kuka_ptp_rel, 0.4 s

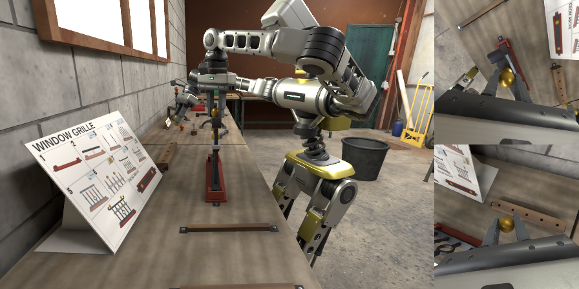R joints 108 69 -100 112 -99 68 -145, 501 -291 201, 52 9 -85, 19 -98 1, 30. L joints 118 19 -97 82 -65 96 -86, 453 53 281, 0 0 -100, 51 -86 0, 30. Torso joints 416. Base. Camera 729 725 408, -37 -88 -30, -92 38 1

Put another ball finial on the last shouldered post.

R: PTP_REL {A1 6.48, A2 0.75, A3 6.82, A4 9.88, A5 9.50, A6 8.05, A7 0.29}
R: GRIP(0.0)
L: GRIP(20.1)
